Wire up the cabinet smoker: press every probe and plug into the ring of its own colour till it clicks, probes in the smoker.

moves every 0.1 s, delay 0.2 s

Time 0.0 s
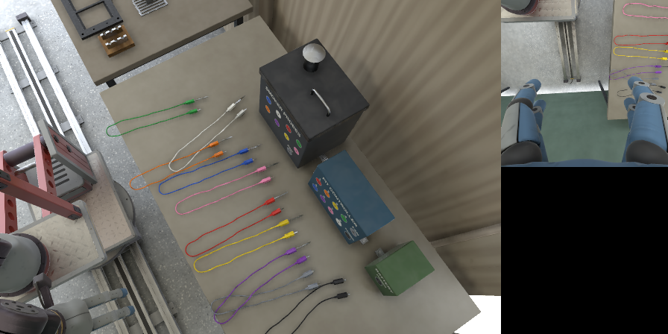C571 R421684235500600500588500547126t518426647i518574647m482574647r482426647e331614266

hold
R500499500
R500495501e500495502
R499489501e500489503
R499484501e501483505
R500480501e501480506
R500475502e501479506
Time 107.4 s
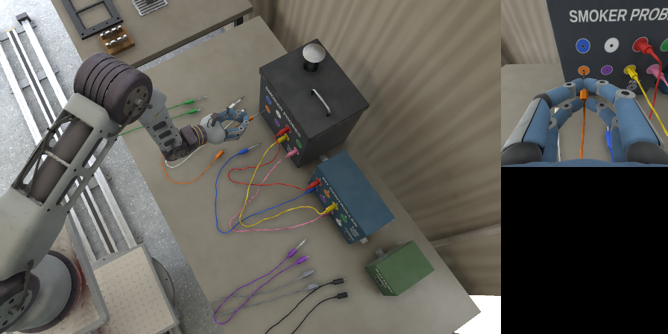C571 R492760378581534547550500414000t518494645i518506644m482509646r482490646e434645337

R503500502
R503500501
R503500502
hold
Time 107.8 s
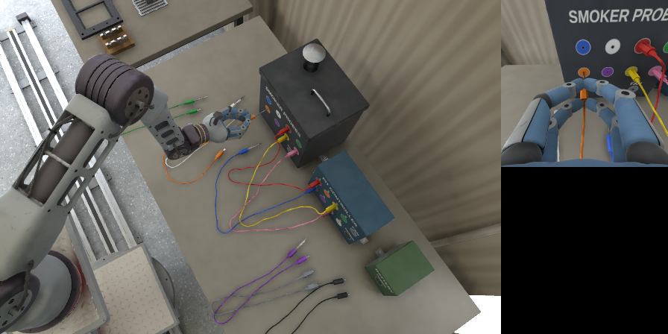C571 R493760379581534547550500414000t518494645i518506644m482509646r482490646e435646337

hold
hold
R506499503
R512499507
R515500508500500501500
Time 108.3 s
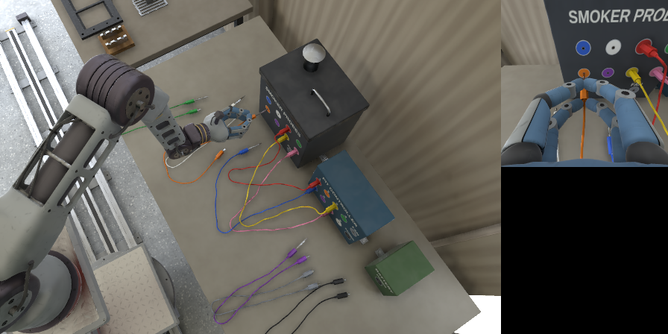C571 R494761380581534547550500414000t518494645i518506644m482509646r482490646e435646337

R514500508
R514499508
R514500509
R517498510
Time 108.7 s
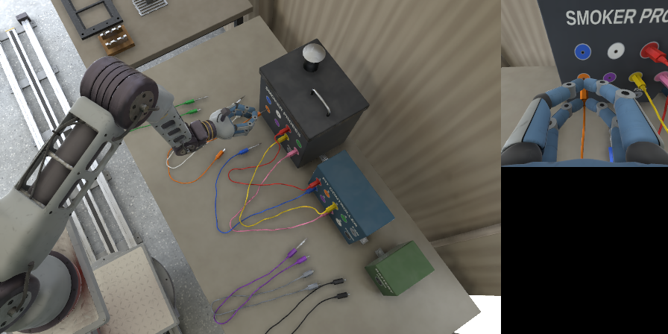C571 R499761383581535547550500414000t518494645i518506644m482509646r482490646e437646335

R519499511
R515499509
R514499508
hold
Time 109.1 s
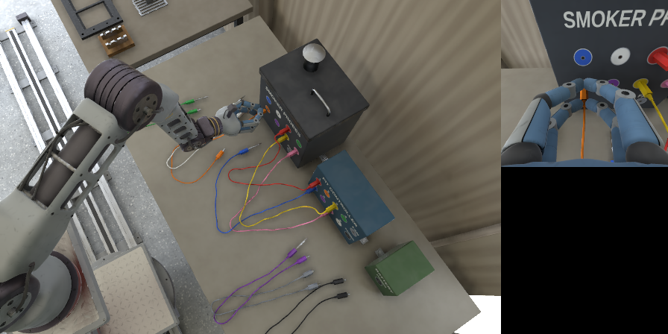C571 R504761386581535547550500414000t518494645i518506644m482509645r482490645e439647335

hold
R508499505501500498500r500512496
hold
hold
hold
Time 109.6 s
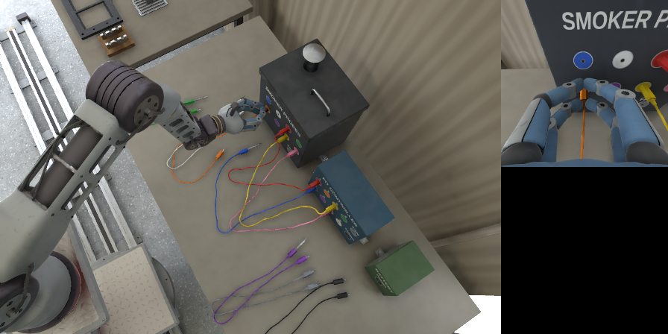C571 R505761386580536547551500414000t518494645i518506644m482508645r482490645e439647334

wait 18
R503499502t500504498i500495498m500491496r500510496
R498499499t500496500i500504500m500500499r500501499
R492496495t500487502i500514503m500511501r500491501
R485491491t500484502i500517503m500514502r500488501
R480481486m500514502r500488502
R477474480500501500500m500507501r500493501
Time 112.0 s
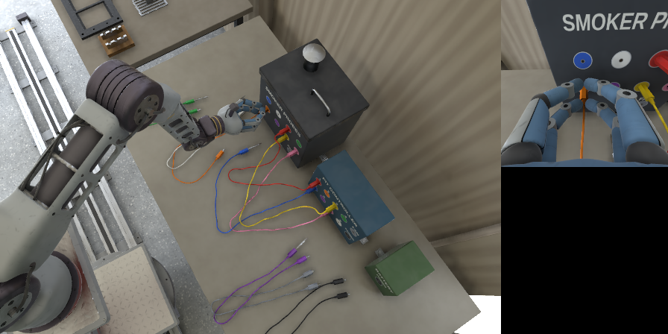C571 R503759385581534548551500414011t518486646i518513645m482513645r482486645e438645335

R475476471500502500500m500503500
R476484464500503500500r500499500
R481500461500503500500
R485517463500503500500
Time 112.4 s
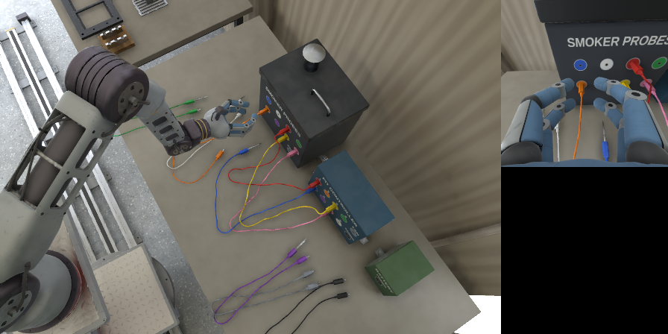C571 R493750375582534546549500413030t518477647i518523647m482523647r482477647e434633334

R492535473500503500500
R498545486500503499500
R502549496
R503546501500501500500
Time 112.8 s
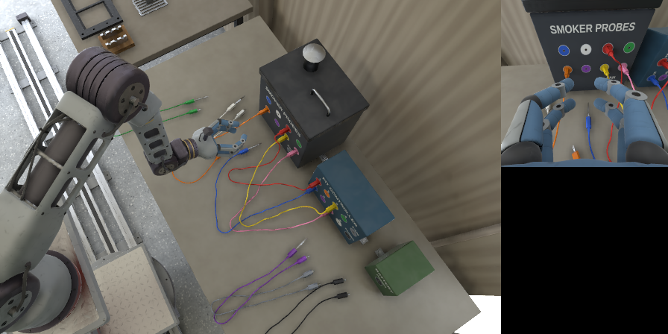C571 R487759361584534543546500411030t518477647i518523647m482523647r482477647e436645336

R503538502
R503528502
R502515501
hold
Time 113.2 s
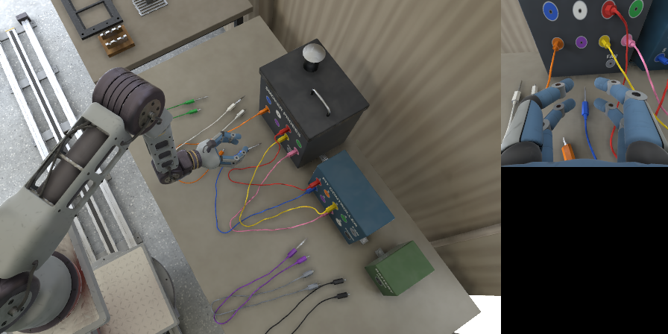C571 R488777361584534542544500410030t518477647i518523647m482523647r482477647e438662338

hold
hold
R498504499t500503500i500496500m500497500r500504500
R496509498t500505500i500495500m500495500r500505500
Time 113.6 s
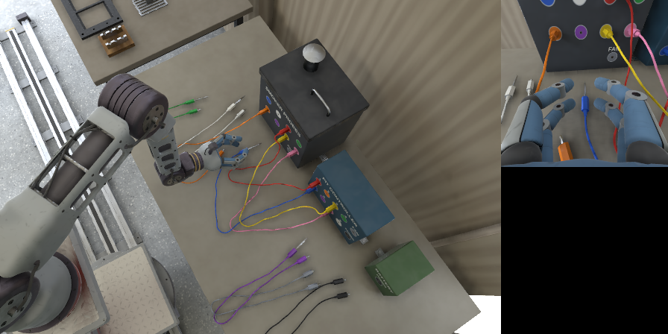C571 R489779361584534542544500410030t518477647i518523647m482523647r482477647e438663338

R497511498t500505500i500495500m500495500r500505500
R499510499t500504500i500496500m500495500r500504500
R500509500t500503499i500494498m500495498r500506498
R500507500t500501500i500499500m500499500r500502500
